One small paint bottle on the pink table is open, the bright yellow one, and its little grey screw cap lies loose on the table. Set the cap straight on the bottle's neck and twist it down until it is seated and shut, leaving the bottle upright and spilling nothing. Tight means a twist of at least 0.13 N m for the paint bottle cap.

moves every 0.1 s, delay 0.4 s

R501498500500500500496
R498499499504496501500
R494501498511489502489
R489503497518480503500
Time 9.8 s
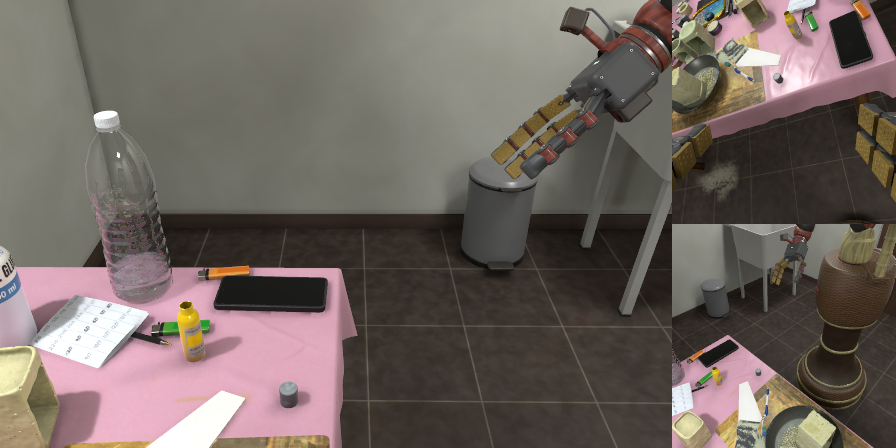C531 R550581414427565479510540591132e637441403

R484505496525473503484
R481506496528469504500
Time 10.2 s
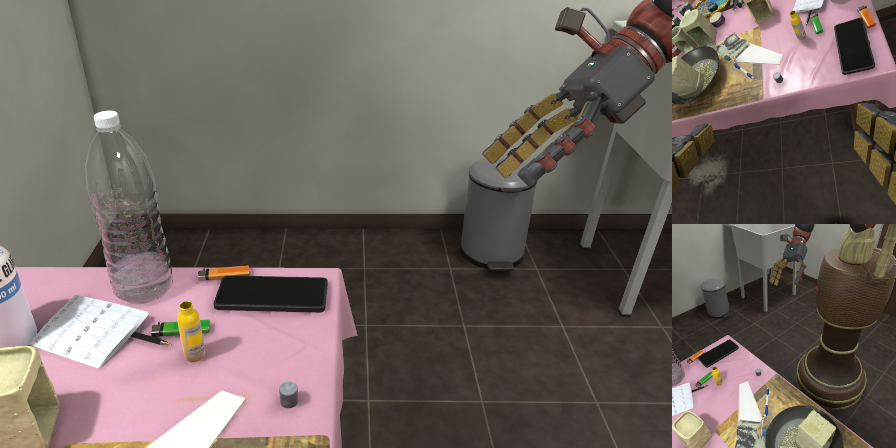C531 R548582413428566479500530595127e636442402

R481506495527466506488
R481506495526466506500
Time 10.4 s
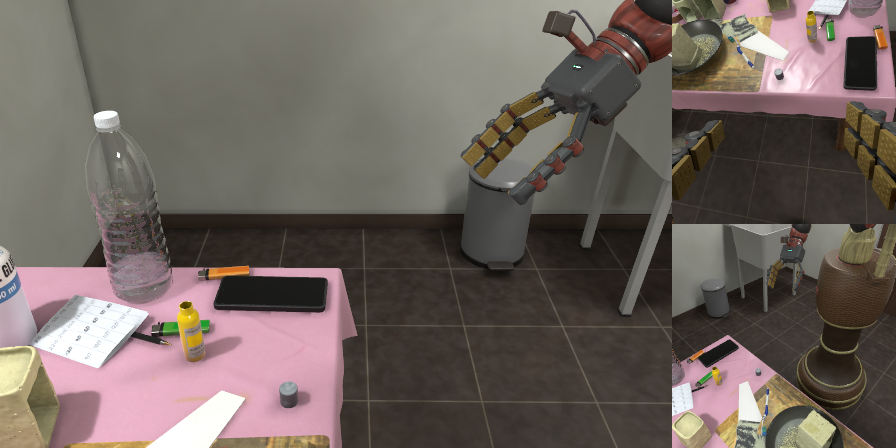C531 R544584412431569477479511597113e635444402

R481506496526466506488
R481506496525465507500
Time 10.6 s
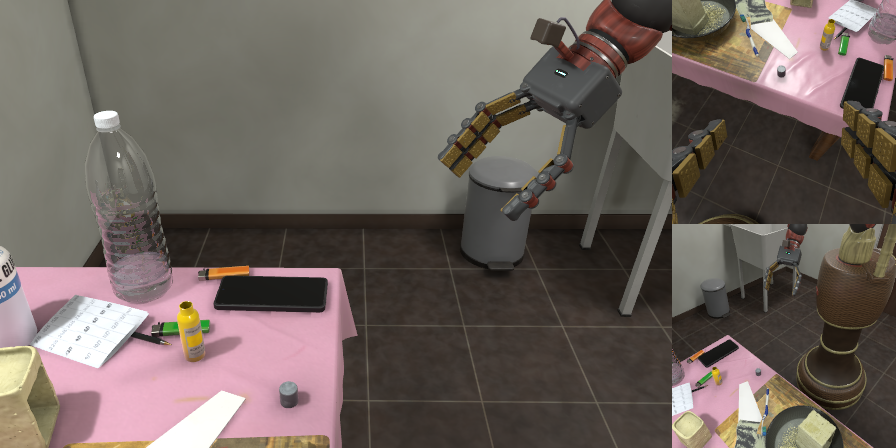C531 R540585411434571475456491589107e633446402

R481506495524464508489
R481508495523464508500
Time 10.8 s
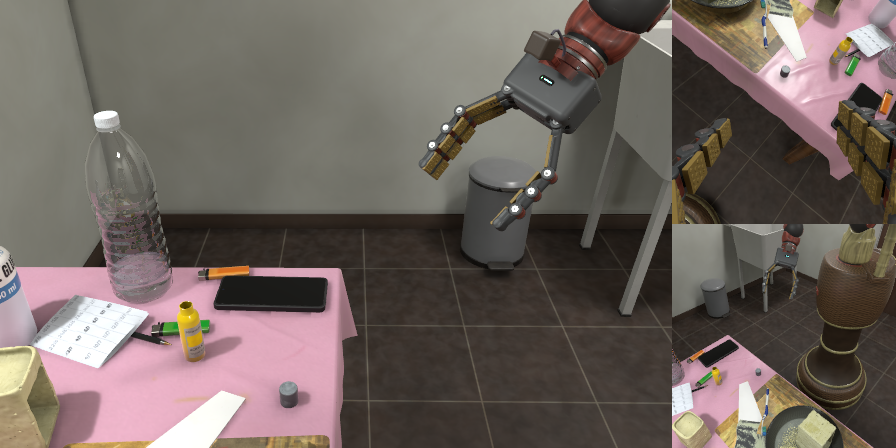C531 R536587410437573473437472572100e630448402

R481509495523465509489
R481511495522465510500
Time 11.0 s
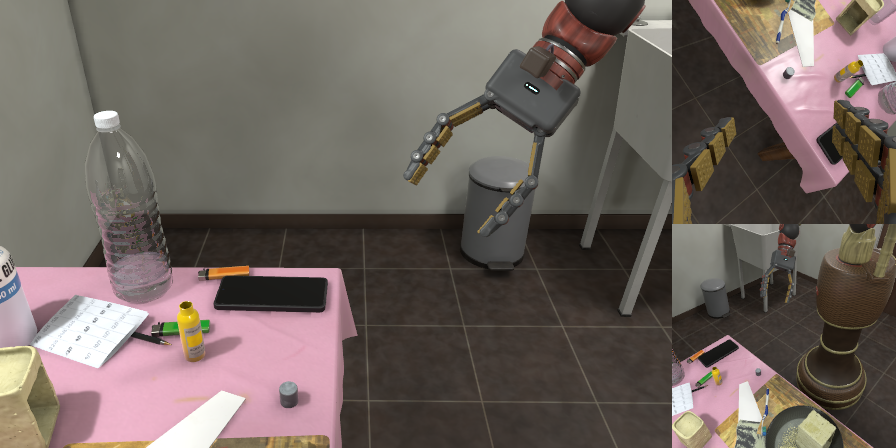C531 R531589409441576472423458548092e627450403

R481513495522464511488
R481515496521464512500
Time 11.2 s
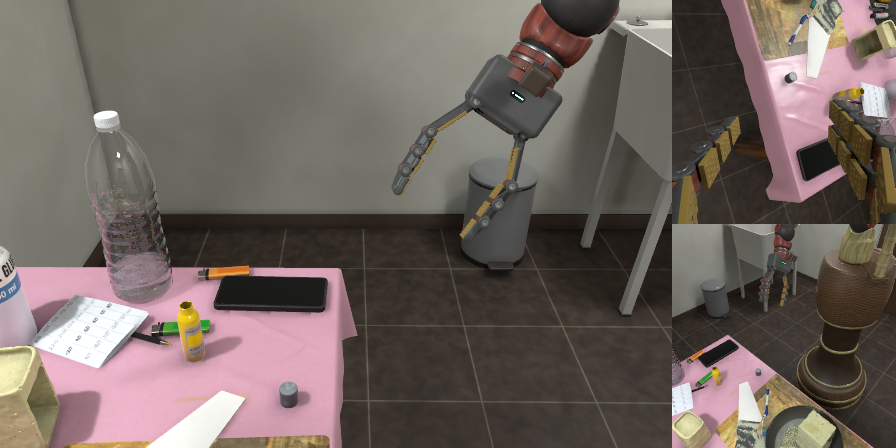C531 R527591408444577470417447518085e624452403

R481515495521463513489
R481516495520463513500
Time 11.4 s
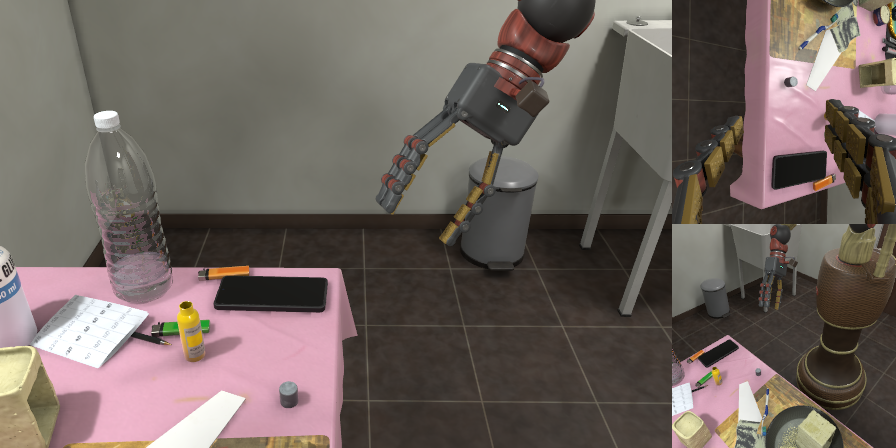C531 R523593407447579469420442488078e620455404

R480515496520464513489
R481516496520464513500
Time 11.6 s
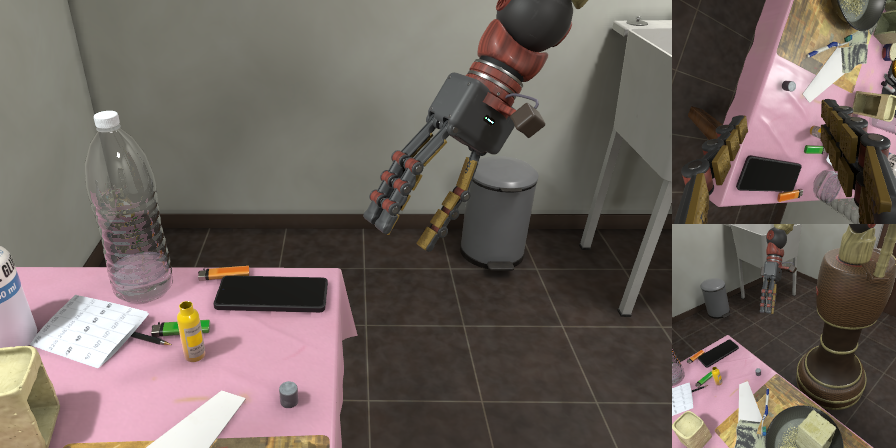C531 R518596406449580468431440459070e617459404

R481515495520463514489
R481516495519463514500
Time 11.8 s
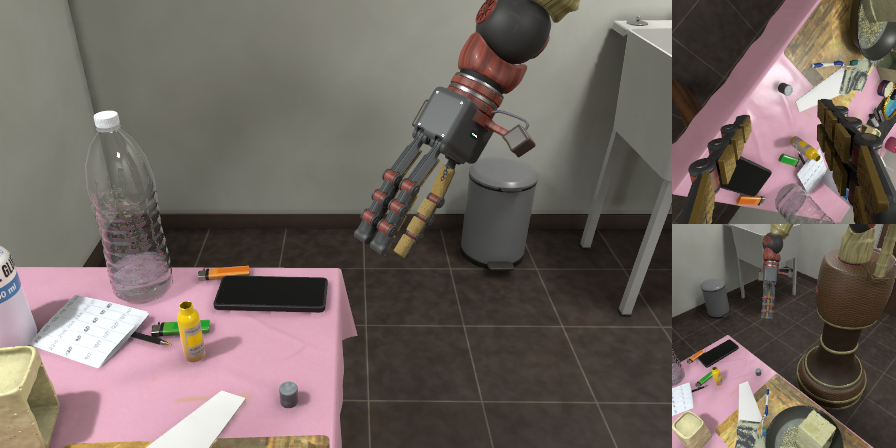C531 R514600405451580466452442434063e614464404

R480515495518463514492
R483514496516467513500
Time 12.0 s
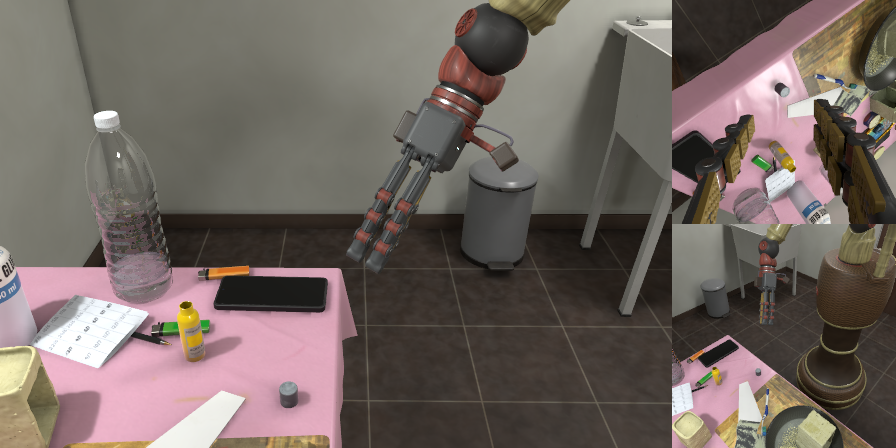C531 R509604404453581465476450417056e610469405

R487511496513474511500
R493506498508484507500
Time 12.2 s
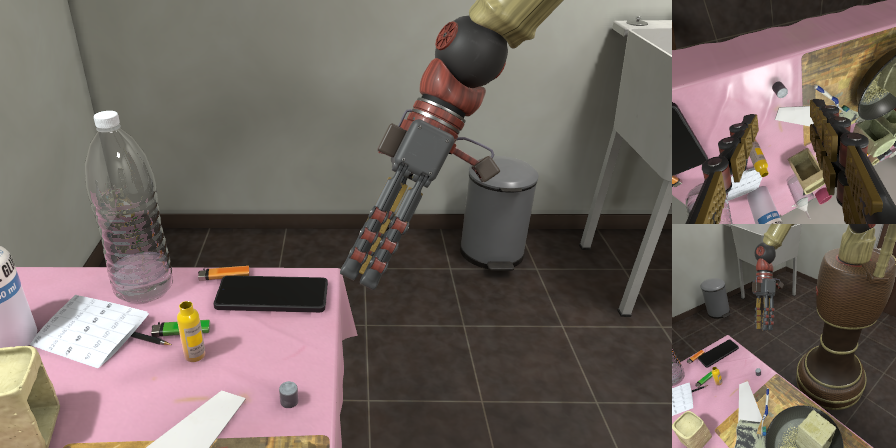C531 R505607403455581463504461408049e607475405

R498500499504493504500
hold
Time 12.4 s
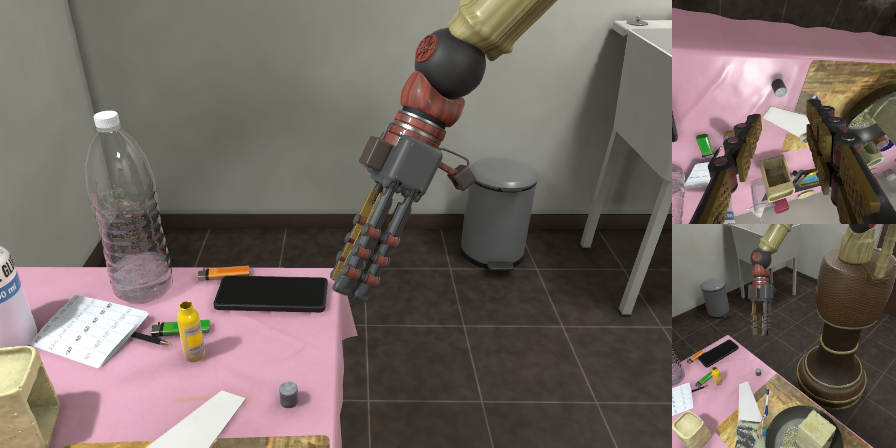C531 R501611402457582462532474409044e604480405

hold
hold
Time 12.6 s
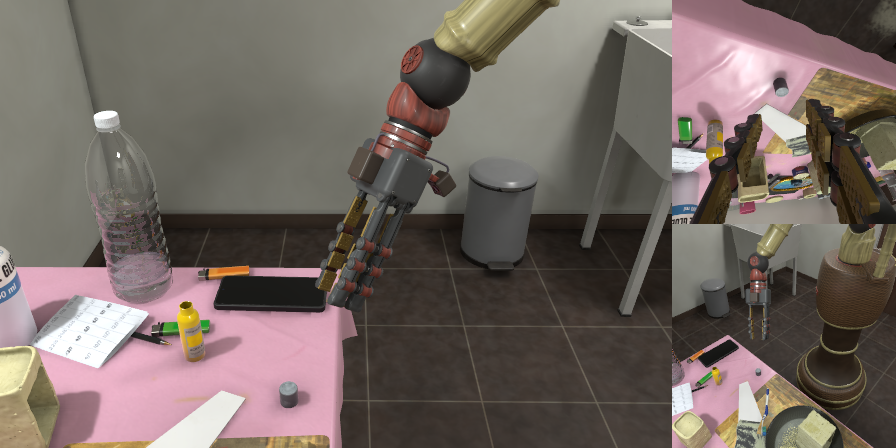C531 R498614401458582461549485414044e602484405

hold
hold
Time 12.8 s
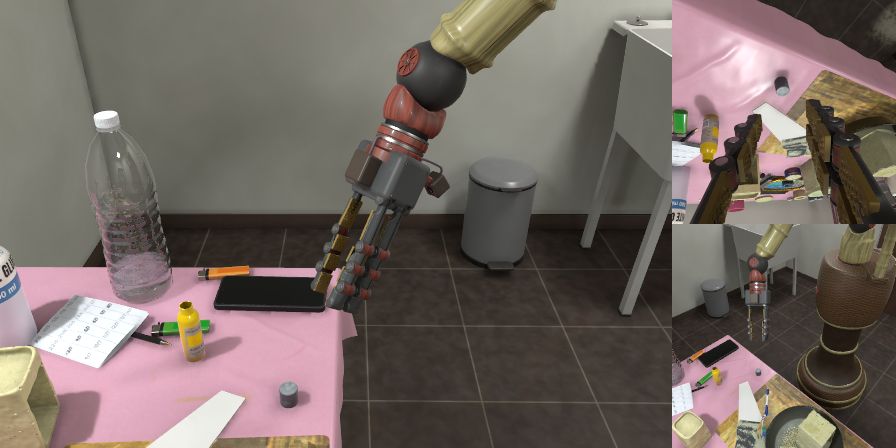C531 R498614401457582462552487415044e601486405

R502496500
hold
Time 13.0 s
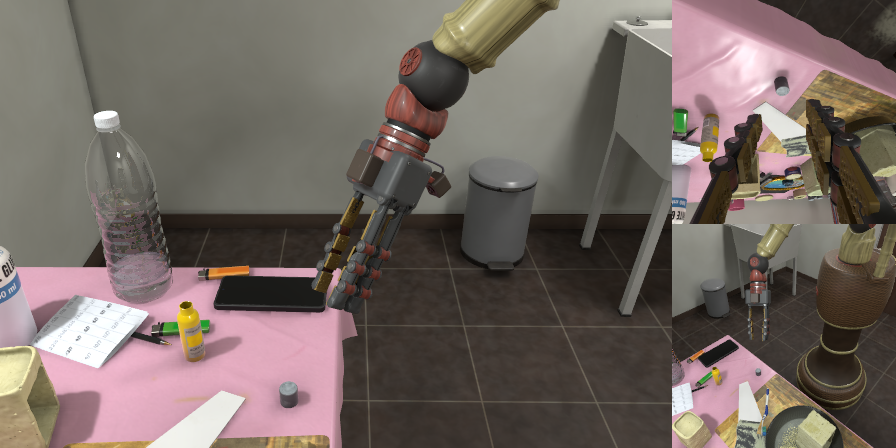C531 R498614401457582462552487415044e601486405

hold
hold
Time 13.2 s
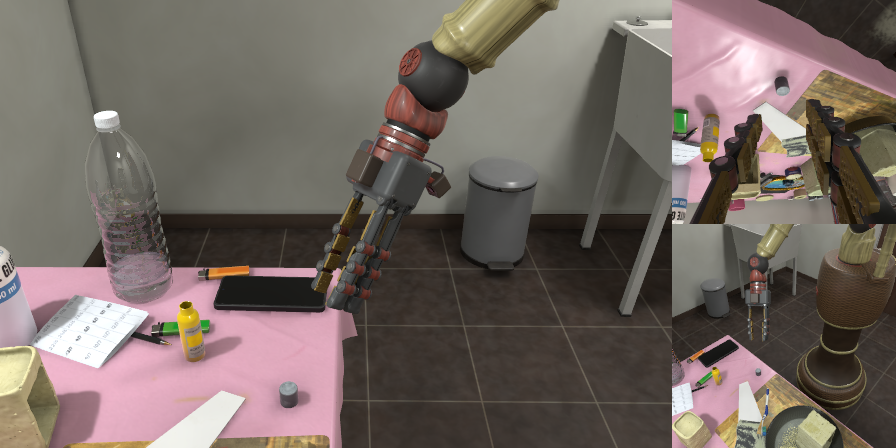C531 R498614401457582462551487415044e601486405

hold
R499500499504494501500
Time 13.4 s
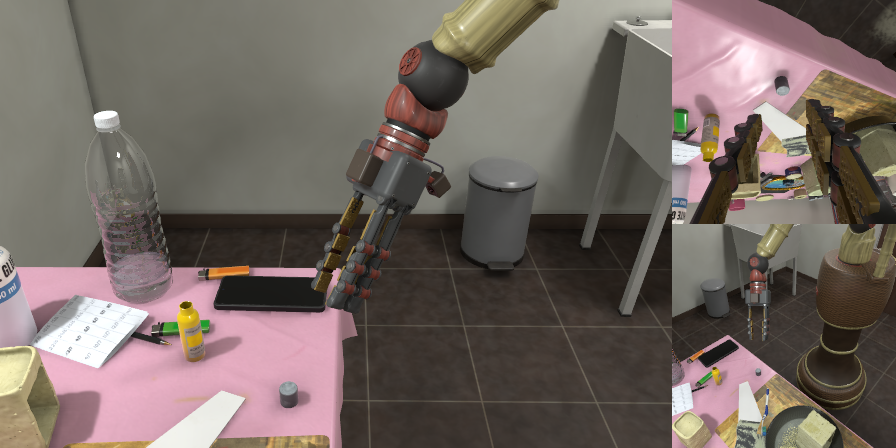C531 R498613401457582462551487415044e602485405

R497502497509487502500
R495505494514480503500
R494507492517475503500
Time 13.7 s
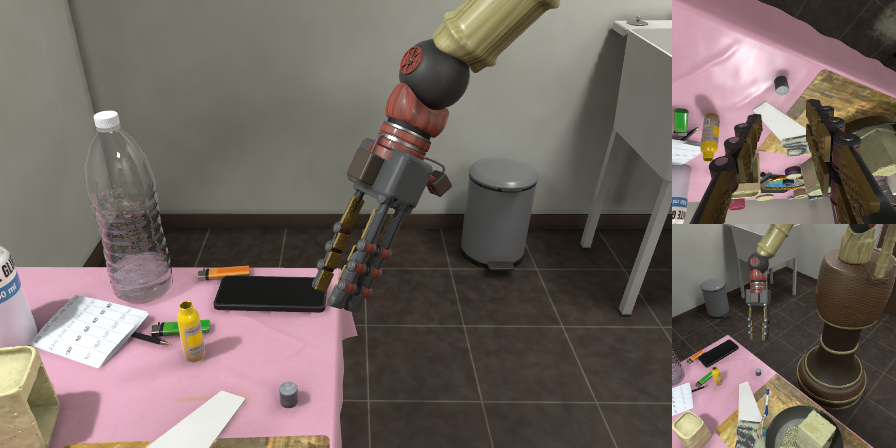C531 R498613401457582462551487415044e602485405

R493507493519472503500
R492507493518471502500
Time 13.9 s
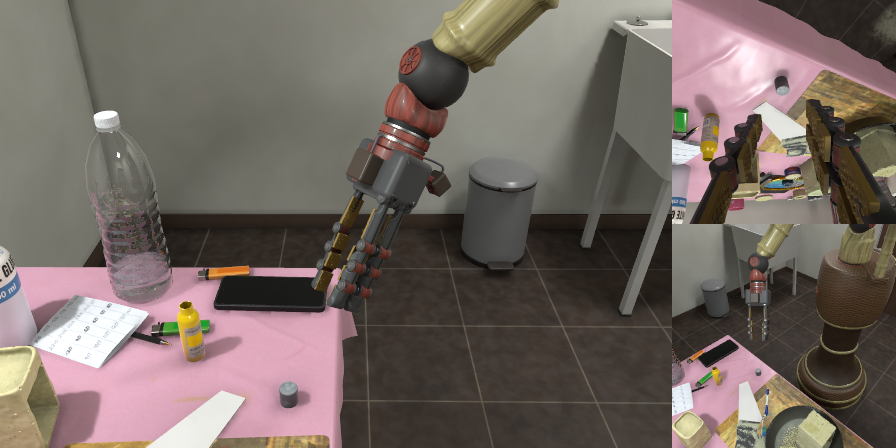C531 R498614401458582462554489416044e601485405

R493507493517471502500
R493507492516470501500
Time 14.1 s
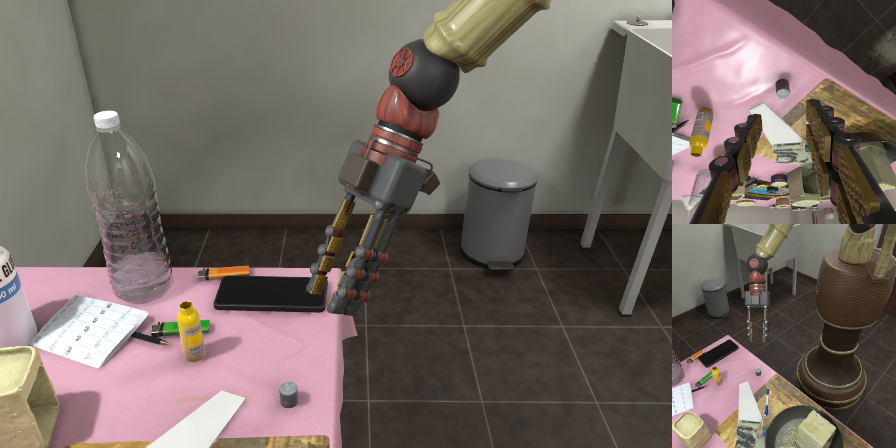C531 R496615400461585464565498424044e599486404

R493507492515470501500
R492507493514470500500
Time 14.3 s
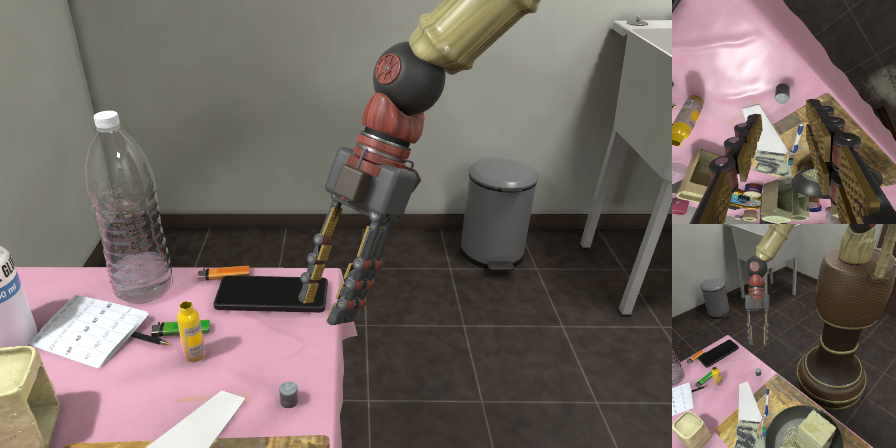C531 R495617398466589469579508439044e596487402

R493508493513469499500
R493507493513469498500
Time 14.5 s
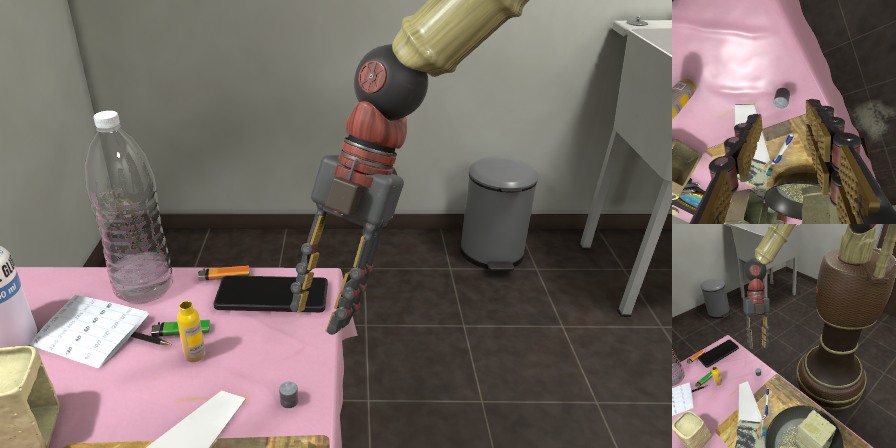C531 R493619397471592473589516458044e593488400

R493507493512469498500
R492507492511469497500
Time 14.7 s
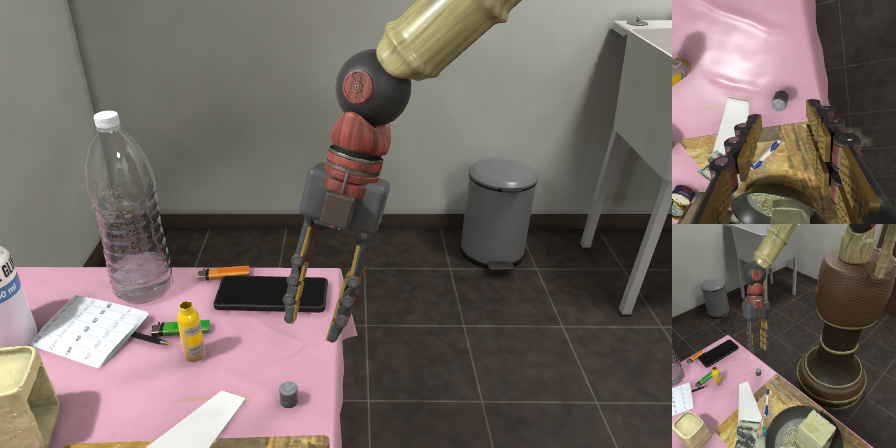C531 R492620396475594477595519475044e589490398

R491513491510469495500
R489519489510470494500
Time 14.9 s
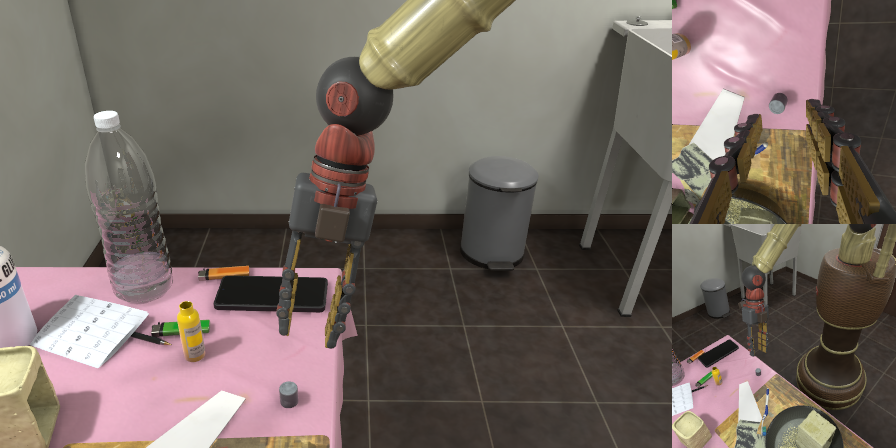C531 R489623394481597482598520504044e585492396

R488523489508476495500
R490521490506484496500
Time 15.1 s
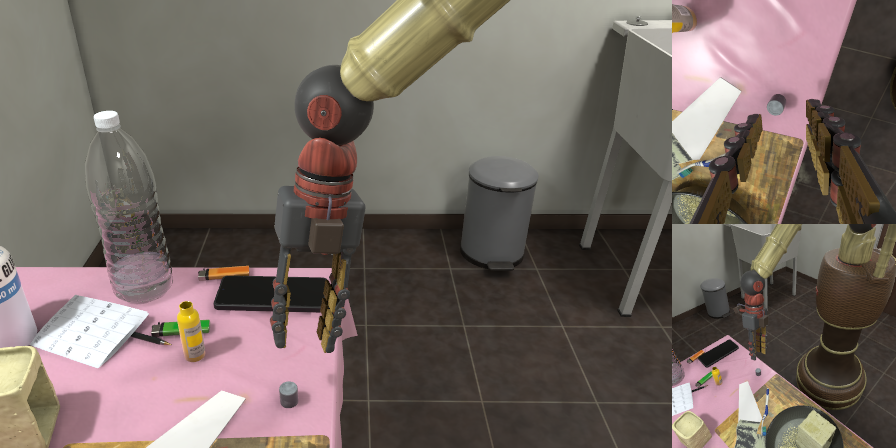C531 R488624393486598486596517522044e582494394

R496512494503492498500
hold
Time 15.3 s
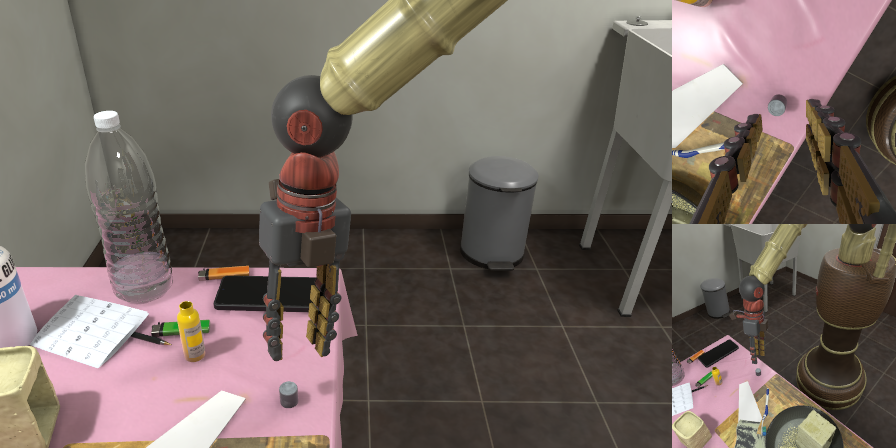C531 R485627391492599492586511549044e577498392

hold
R502497501
